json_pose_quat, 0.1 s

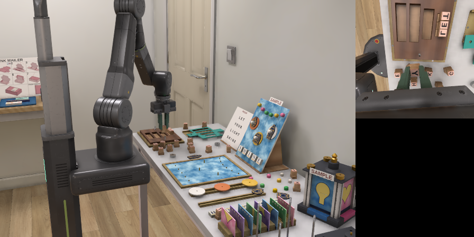R 332 204 94, 0 0 -100, 99 12 0, 19. Base. Camera -216 -1478 653, 33 90 -28, 94 -35 -1
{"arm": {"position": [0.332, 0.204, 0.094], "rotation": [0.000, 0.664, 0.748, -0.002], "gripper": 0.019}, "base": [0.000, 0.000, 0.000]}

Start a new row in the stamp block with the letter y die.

{"arm": {"position": [0.354, 0.256, 0.092], "rotation": [0.001, 0.693, 0.721, -0.002], "gripper": 0.000}}
